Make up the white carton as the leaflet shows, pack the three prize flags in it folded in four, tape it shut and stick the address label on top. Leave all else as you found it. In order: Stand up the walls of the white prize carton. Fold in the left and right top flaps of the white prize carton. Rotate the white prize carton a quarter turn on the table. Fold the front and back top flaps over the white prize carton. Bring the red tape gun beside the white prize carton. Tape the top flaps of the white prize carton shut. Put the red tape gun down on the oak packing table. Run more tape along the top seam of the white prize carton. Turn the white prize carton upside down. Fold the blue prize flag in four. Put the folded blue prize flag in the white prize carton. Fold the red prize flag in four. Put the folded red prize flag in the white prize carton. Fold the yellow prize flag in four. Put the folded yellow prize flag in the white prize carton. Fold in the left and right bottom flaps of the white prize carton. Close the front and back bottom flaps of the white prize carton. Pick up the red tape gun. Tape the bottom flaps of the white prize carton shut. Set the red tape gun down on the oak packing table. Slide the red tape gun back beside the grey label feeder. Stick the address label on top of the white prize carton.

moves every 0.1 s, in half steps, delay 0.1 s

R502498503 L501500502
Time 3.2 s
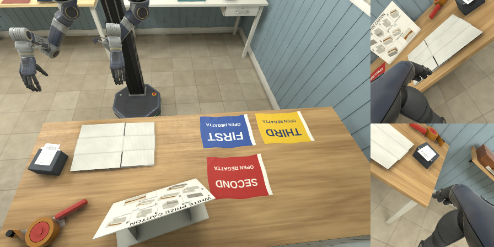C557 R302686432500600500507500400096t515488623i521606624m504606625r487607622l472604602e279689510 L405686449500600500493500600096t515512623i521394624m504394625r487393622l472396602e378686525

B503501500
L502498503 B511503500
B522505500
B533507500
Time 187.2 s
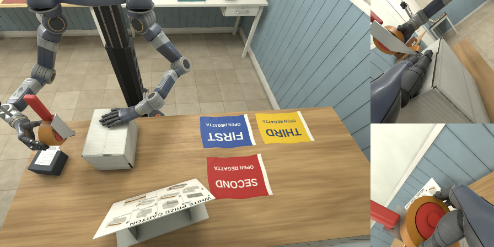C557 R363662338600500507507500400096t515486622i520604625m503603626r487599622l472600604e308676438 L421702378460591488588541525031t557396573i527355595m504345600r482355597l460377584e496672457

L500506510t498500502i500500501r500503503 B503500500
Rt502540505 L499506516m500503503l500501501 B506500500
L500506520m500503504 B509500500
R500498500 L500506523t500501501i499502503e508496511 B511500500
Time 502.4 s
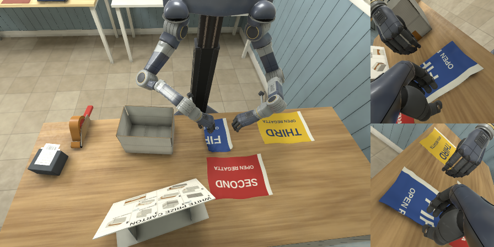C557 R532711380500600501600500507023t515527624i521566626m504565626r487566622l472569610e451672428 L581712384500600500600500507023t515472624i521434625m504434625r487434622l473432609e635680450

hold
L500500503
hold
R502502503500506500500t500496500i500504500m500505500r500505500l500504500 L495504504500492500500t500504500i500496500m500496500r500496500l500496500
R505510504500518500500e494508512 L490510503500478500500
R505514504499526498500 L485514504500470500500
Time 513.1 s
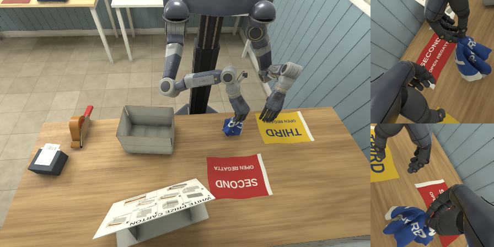C557 R573688382499600500567500426000t515542624i521558624m504554626r487551621l472552609e484668411 L610688389500600500546500589053t515487625i521419626m504420625r487419622l473417610e632688467

R478550501 L487508503500506500500
R460552498 L468514501502508499500
R456550498 L467516500502508499500
R456546498 L470516500500508500500
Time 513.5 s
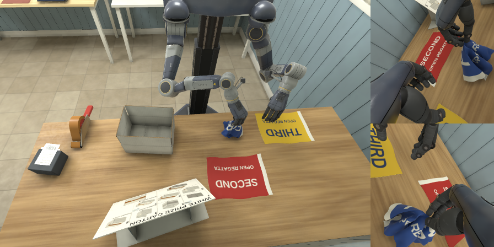C557 R571698382500600500568500426000t515542624i521558624m504554626r487551621l472552609e480674416 L611689390500600501549499587052t515487625i521419626m504420625r487419622l473417610e633688468

R456544501 L471516502498508501500
R454544500e459522539 L471516502500508500500
R453544498 L470516503500508500500
R453544498 L470514500499508498500
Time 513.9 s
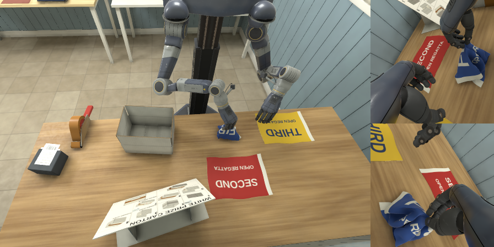C557 R561708382500600499568500426000t515542624i521558624m504554626r487551621l472552609e472680425 L604693389500600501554499584052t515487625i521419626m504420625r487419622l473417610e630690468

R453544498 L470514500499508498500
R453544498 L471516502500508500500
R453544501 L471516502500506500500
R453544501 L471516502500508500500
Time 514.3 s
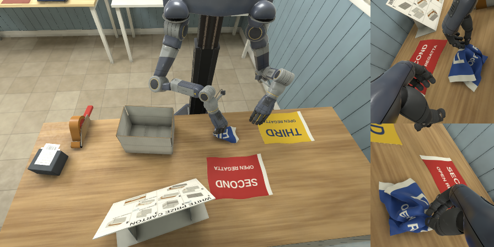C557 R551718381500600499568499426000t515542624i521558624m504554626r487551621l472552609e465686435 L598697389501600501560499580052t515487625i521419626m504420625r487419622l473417610e627691468

R452542499e474508538 L471516502498508501500
R450540498e474504535 L471514502498508501500
R450534498 L473514501500508500500
R469520499 L484508502
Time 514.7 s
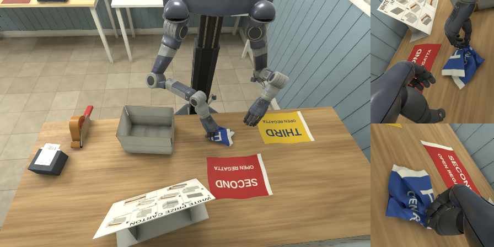C557 R540728380500600499567499426000t515542624i521558624m504554626r487551621l472552609e459688445 L592700389500600500564500577052t515487625i521419626m504420625r487419622l473417610e624692469

hold
hold
L501500502
hold
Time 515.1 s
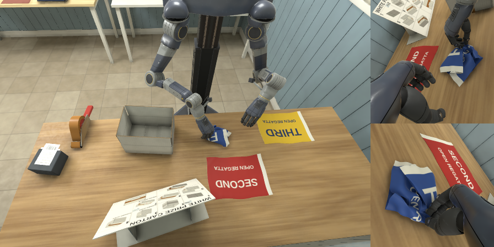C557 R536731380500600499568500426000t515542624i521558624m504554626r487551621l472552609e458689448 L590701389500600500566499575052t515487625i521419626m504420625r487419622l473417610e623693469

hold
L498498501
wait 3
Lt500503500i499497500m500505498r500501499
Lt500510501i498488501m500518489r501514495l500505500
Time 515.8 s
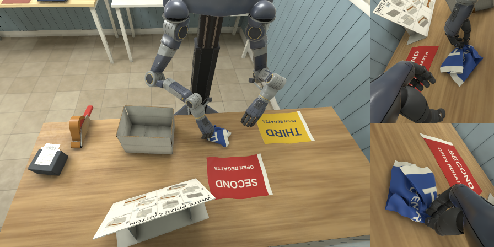C557 R536731380500600499568500426000t515542624i521558624m504554626r487551621l472552609e458689448 L590701389500600500566499575052t515487625i521419626m504420625r487419622l473417610e623693468

Lt500519500i496480500m501531471r502534477l503526493
Lt500521498i495482498m502530458r502537458l507542473
Li496488497m502515465r500523456l505534456
Lt500507498m501505480r500507473l503515462
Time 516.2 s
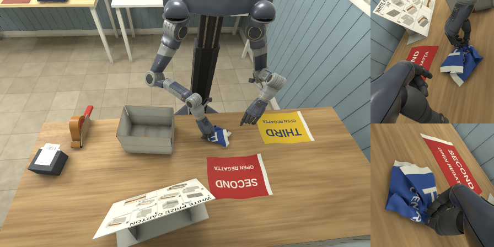C557 R536731380500600499568500426000t515542624i521558624m504554626r487551621l472552609e458689448 L590701389500600500566499575064t515505625i517400626m505452595r489454597l476447600e623693468

Lm500501492r500500487l500502478
Lr501500494
L497502500t500492501i500504501r501499496l500499497
L486516498t500491501
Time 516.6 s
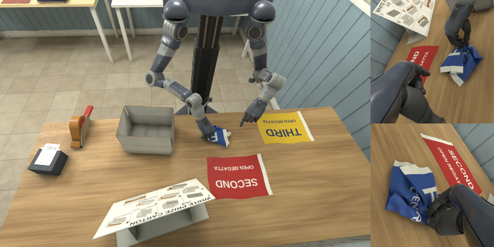C557 R536731380500600499568500426000t515542624i521558624m504554626r487551621l472552609e458689448 L590701389500600500566499575072t515512623i515394624m506457575r489460568l478462561e623693468

L476532495t500492501i500505501
L472540493t500494500i500507500
L471540495t500495500i500507500
L471540495t500495500i500506500e484508509
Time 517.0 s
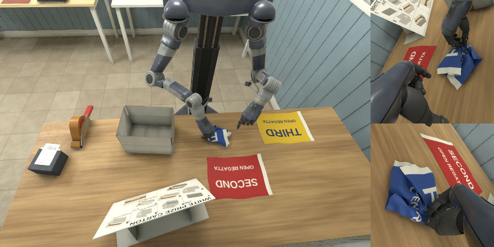C557 R536731380500600499568500426000t515542624i521558624m504554626r487551621l472552609e458689448 L586708388500600501566499575058t515502624i515402625m506457575r490460566l478461560e620694470

L472540493t500494500i500507500
L472538493t500494500i500507500
L471538495t500495500i500506500
L474540495t500495500i500506500
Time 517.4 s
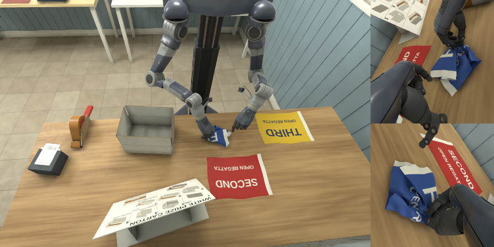C557 R536731380500600499568500426000t515542624i521558624m504554626r487551621l472552609e458689448 L579717386500600501566499575046t515495624i515411625m506457575r490460566l478461560e616696471

L476540495t500495500i500506500
L480544497t500496500i500506500
L490544500t500496500i500506500
L497526502t500497500i500505500
